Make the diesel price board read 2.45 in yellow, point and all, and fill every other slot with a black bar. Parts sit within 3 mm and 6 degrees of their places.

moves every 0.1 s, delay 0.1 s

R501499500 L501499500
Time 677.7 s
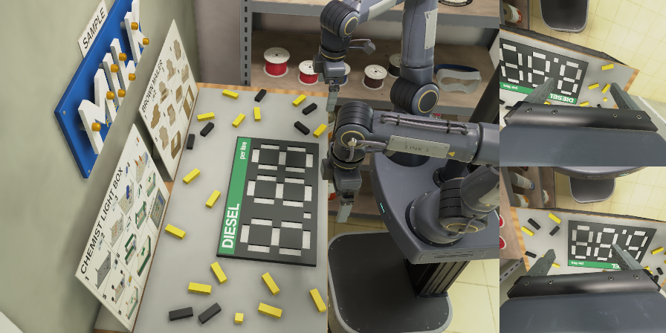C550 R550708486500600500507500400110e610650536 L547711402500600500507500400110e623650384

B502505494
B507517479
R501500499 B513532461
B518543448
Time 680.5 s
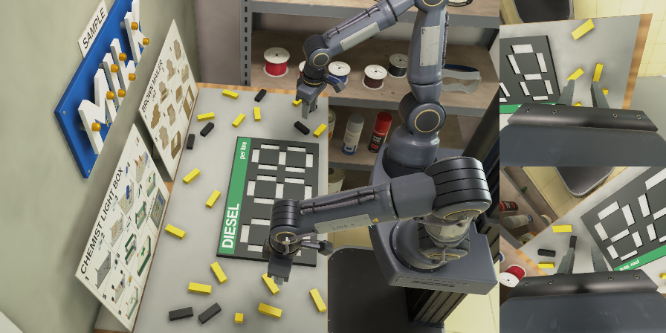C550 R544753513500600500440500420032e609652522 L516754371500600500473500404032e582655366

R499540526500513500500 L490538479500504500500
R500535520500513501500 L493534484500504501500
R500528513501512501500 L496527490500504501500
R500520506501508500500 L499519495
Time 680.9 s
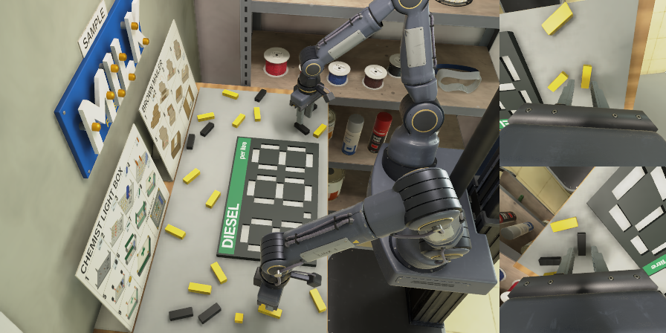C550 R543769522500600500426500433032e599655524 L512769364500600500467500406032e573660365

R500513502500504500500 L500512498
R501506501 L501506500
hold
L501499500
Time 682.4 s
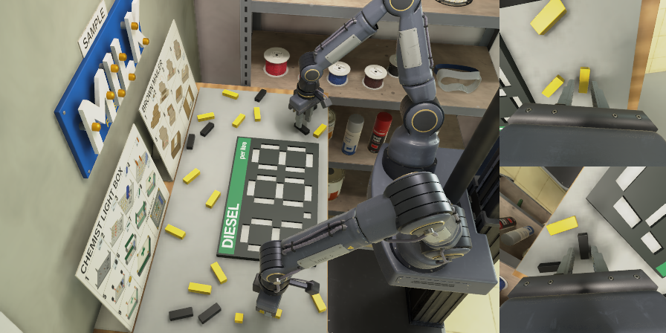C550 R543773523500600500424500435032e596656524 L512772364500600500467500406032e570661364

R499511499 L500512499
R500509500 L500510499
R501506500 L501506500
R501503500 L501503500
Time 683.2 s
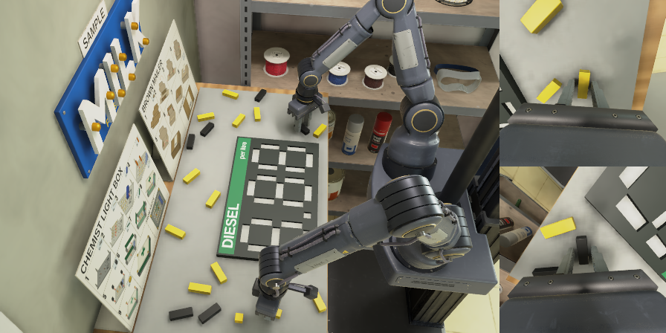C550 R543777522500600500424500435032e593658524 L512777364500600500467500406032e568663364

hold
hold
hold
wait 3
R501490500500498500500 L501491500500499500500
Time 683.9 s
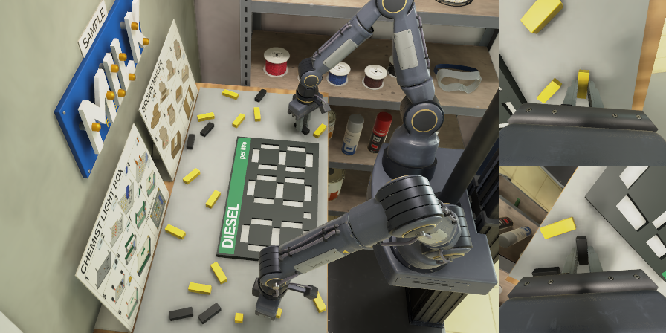C550 R543777522499600500424499435019e593658524 L512777364500600500467500406019e568663364

R500481498500495500500 L501483502
R499473487500489500500 L505474510500497501500
R497473475500484500500 L509472521500495500500
R493480460500481500500 L514478535500494500500
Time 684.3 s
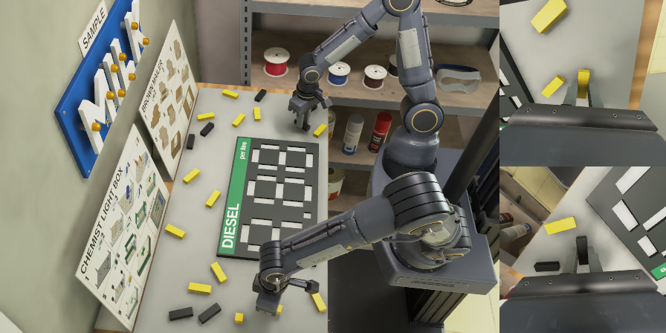C550 R542768517499600500434499425019e599655523 L513768368500600500471500404019e574659366

R491489449500481500500 L518488545500494500500
R490496443500481499500 L520495550500494500500
R490499442500481500500 L520498552500494500500
R491502445500481500500 L519501549501494500500
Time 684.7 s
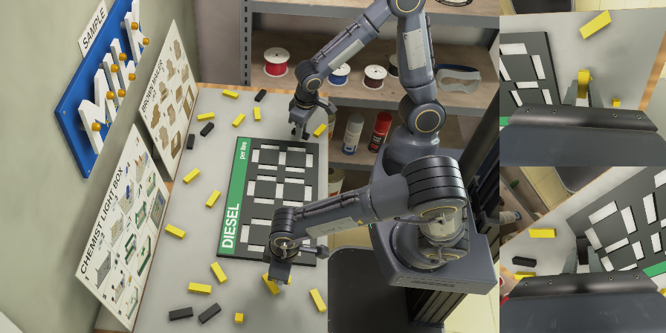C550 R538765498500600500454500411019e593655517 L520765385500600499478499402019e578655372

R491504448499480501500 L518504547501494500500
R493509459499480500500 L515510536501494499500
R495513471499482500500 L511514526500495499500
R498514485500488500500 L506514513500497500500
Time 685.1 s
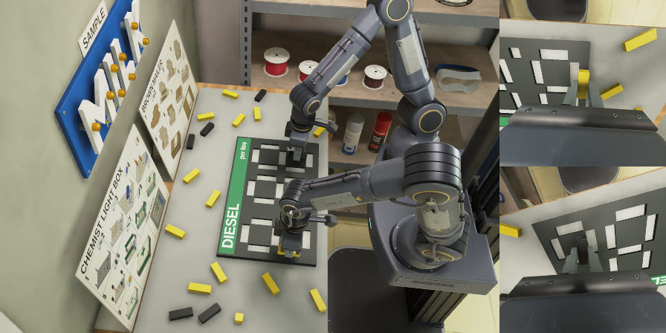C550 R535768479500600500480500402019e583658511 L526768402500600500487500401019e576655378

R500512494500494501500 L503511505
R501506499 L501505501
L501502500500499500500
R501500501500500500500
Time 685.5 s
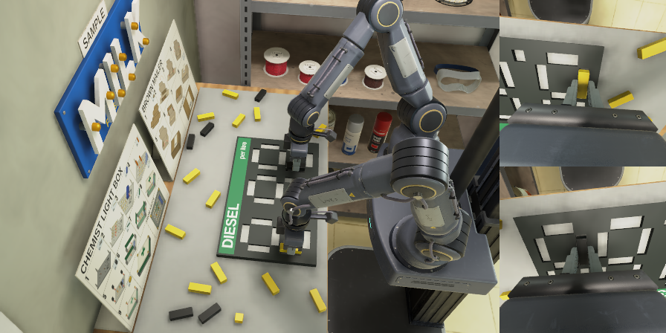C550 R534772476499600500489500401019e580659510 L527772404500600500488500401019e573655379

hold
hold
R501501501 L501500499
R501503501 L500502499
R501504501 L500504499
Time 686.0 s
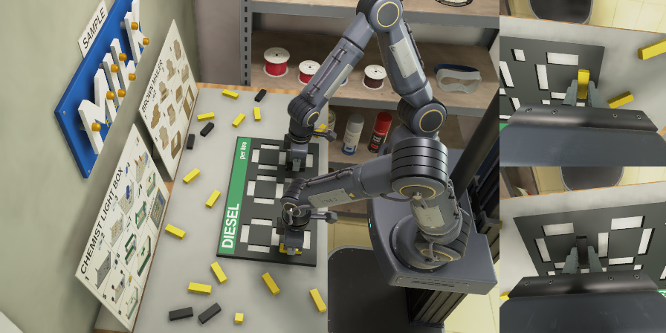C550 R534773476499600500489500401019e580659510 L527772404500600500489500401019e573656379

R501504500 L500504500
R501505500 L501505500
R501506500 L502506500
R501508501 L501508500
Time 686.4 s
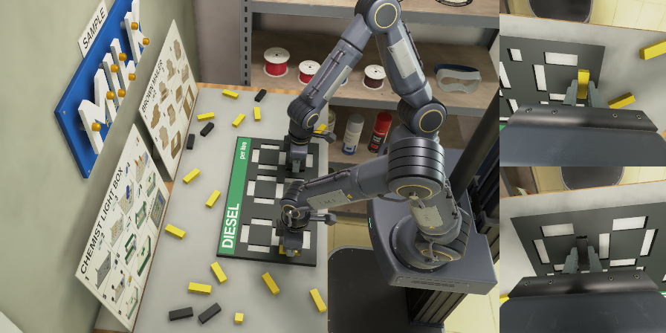C550 R534774476499600500489500401019e579660510 L526774404500600500489500401019e571656380

R501509501 L501509500
R501508501
L501507500
hold
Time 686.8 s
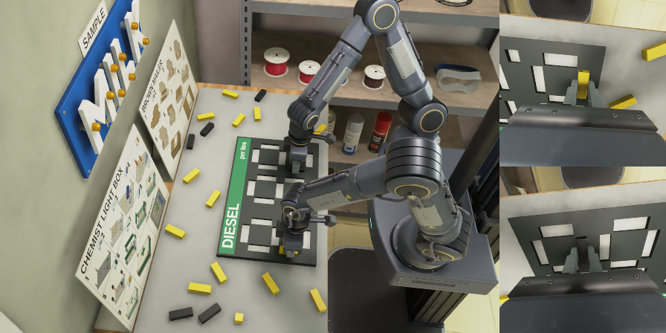C550 R534775476499600500489500401019e578660509 L527775404500600500489500401019e571657380

hold
R501504500500500500510 L501503500500500500510
R501501500500500500509 L501500500500500500509
R501500500 L501499500
R501499500
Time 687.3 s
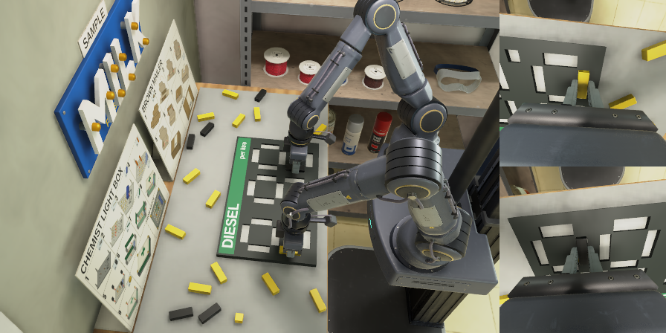C550 R534775476499600500489500401019e578660509 L526775404500600500489500401020e571657380

hold
R501497500 L502497500
R501491500500498501500 L502490500
R498483501500495502504 L499483499500499501504
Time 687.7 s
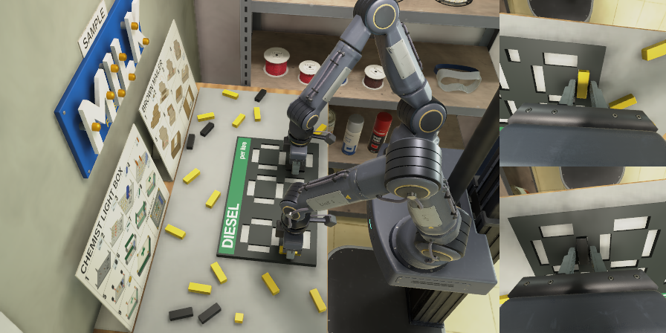C550 R534775476499600500489500401028e579660510 L527774404500600500489500401028e572656379

R489478508500490503500 L488479493500497502500
R476479516500485504500 L476479485500495502500
R463486523500482505500e496508518 L463486477500494502500
R455493528500480506500 L455493473500494502500
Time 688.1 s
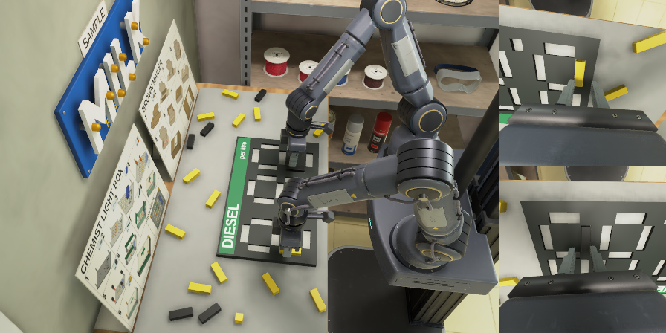C550 R527766480494600499505499400032e582660515 L520766400498600500494500400032e574656377

R452498530500481506500 L452498471500494502500
R451499531499481506500 L452499471500494503500
R452500531498481506500 L452499470500495503500
R453500531498481506500 L453499471500495503500
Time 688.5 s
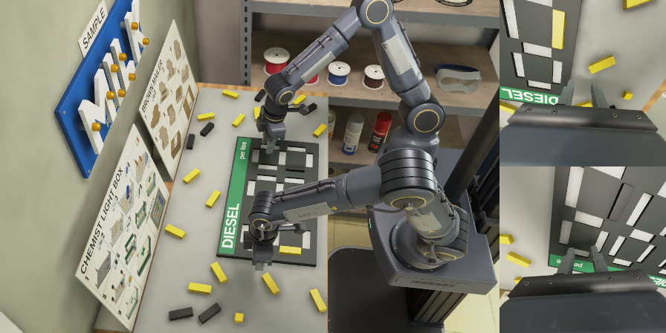C550 R507766492487599495532500405032e575667522 L500766388495600500503500400032e564662375

R453499530498481506500 L452499471500494503500
R453499529498481505500 L453500471499494503500
R452500530497481505500 L452500470499494503500
R451500530497481505500 L453500471500494503500
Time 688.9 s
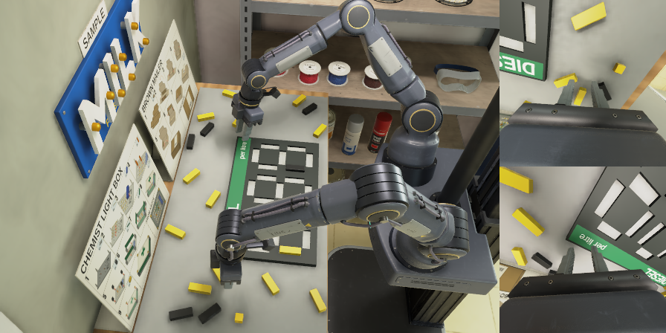C550 R484766506483598486559499420032e566680530 L477766374491600499512500401032e553672374

R454500529496481505500 L455500473500495503500
R458502527496481505500 L458502474499495503500
R465506523496481505500 L465507479499494503500
R474510516496482504500 L476511485499494503500
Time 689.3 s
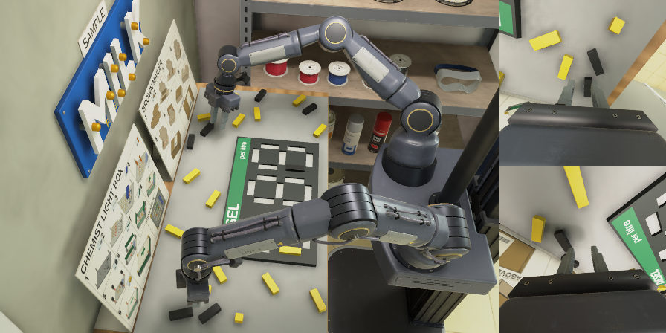C550 R468767516482596477577499436032e555698531 L461767364489599498518500402032e542686373

R486511509497487503500 L487512491
R495510504499493503500 L495510497500498501500
R500504501500497502500 L500505500500499501500
R501501501
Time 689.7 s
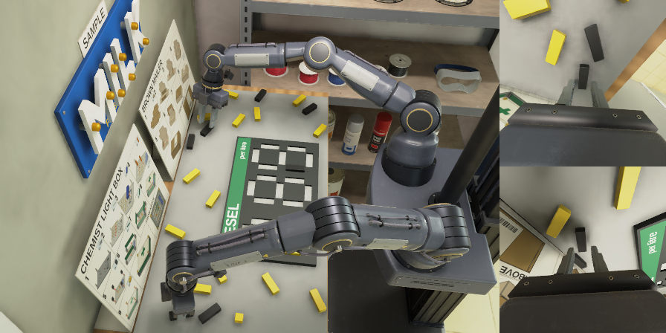C550 R463771520483594470586500449032e551708530 L456771361487599497523500403032e539691373

hold
hold
R501504500500502500500 L501504499
R501508499500503500500 L500509499500501500500
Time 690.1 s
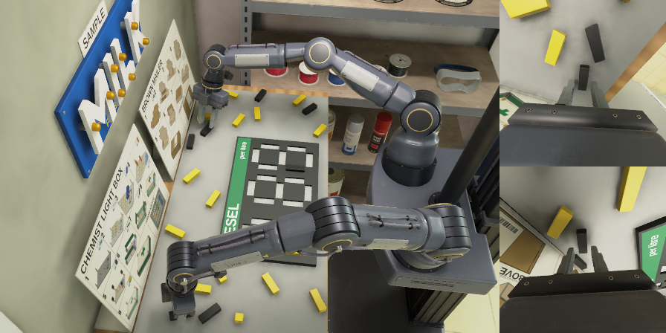C550 R462772520483594471586500449032e551708530 L456772361486599497523500403032e539691372

R501510499 L501511499
R501509500 L501509500
R502506500 L502506500
R502503500 L501503501
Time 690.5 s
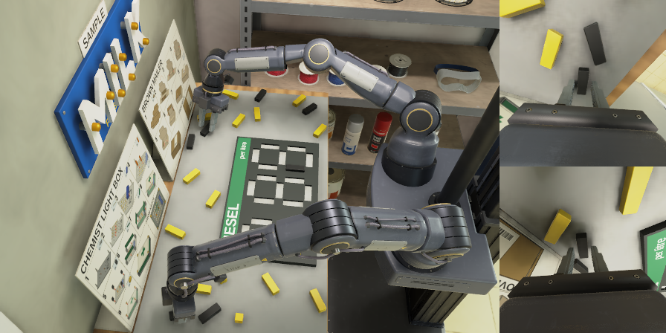C550 R462776519482594471585500448032e551709530 L456777361487599497522500403032e538693372

hold
L501500500
R501499500500500500478 L501499500500500500478
hold
L501499500
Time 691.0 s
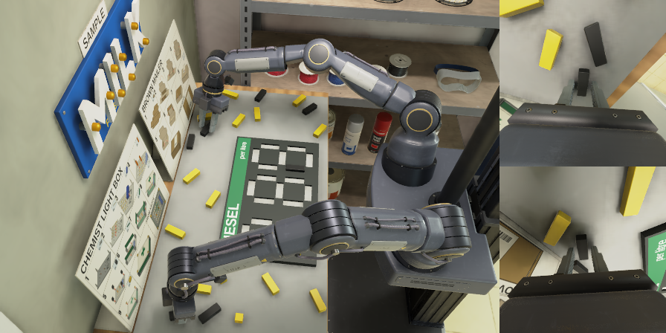C550 R462776520482594471585500448032e550710530 L456777361487599497522500403032e538693372

hold
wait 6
R502499500
hold
R502499500
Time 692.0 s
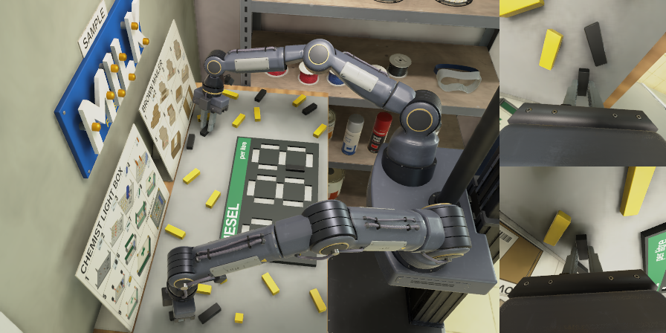C550 R462776520482594471585500448019e551709530 L456777361487599497522500403019e538693372

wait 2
R502491500500501500500 L501494500
R503482498500503500500 L502487501
R509474491500508501500 L505479503500502501500
R516472482500513501500 L509476507500504500500
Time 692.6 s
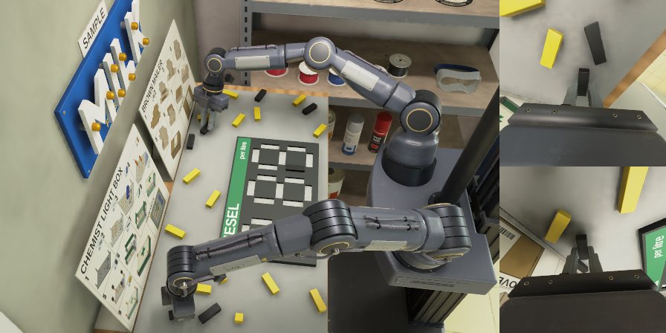C550 R463772519481594471583500445019e553703531 L456774361486599497522500403019e539691372

R526478472500515500500e525456507 L516476513500505500500
R533488463500515499500e525459502 L523482520500505500500
R538495458500515500500 L528488524500505500500
R540498458500515500500 L529494526500504500500
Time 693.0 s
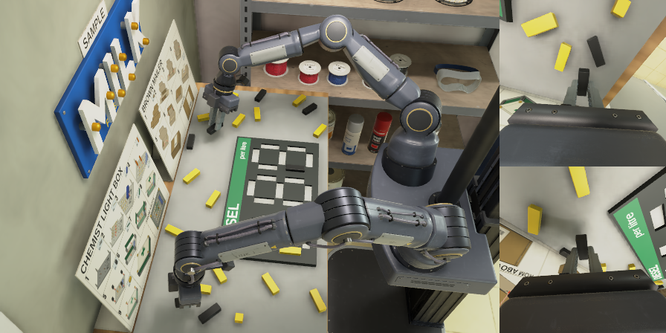C550 R475764505474594477568501427019e564685533 L464765369486599498514500401019e546679374

R540499457499515499500 L530498526500504500500
R538500458499515499500 L529499526500505500500
R538500457500515500500 L530499527500505499500
R538499458500515500500 L529499526500505499500
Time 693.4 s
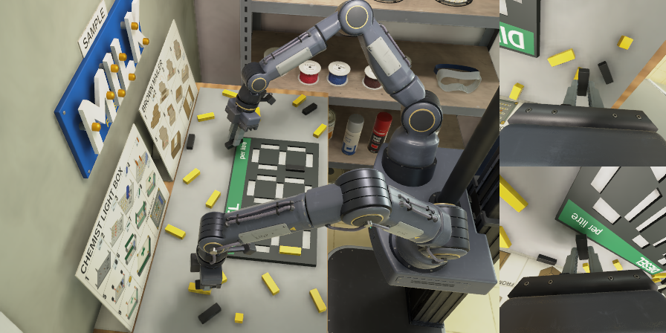C550 R489764490471594482553500415019e572671524 L474765378485599499509500400019e554670376

R539499457500515499500 L530499526500505500500
R537499459500515499500 L529499525501505500500
R537500459500515500500 L529499526501504500500
R537500458499516500500 L529500526500505500500
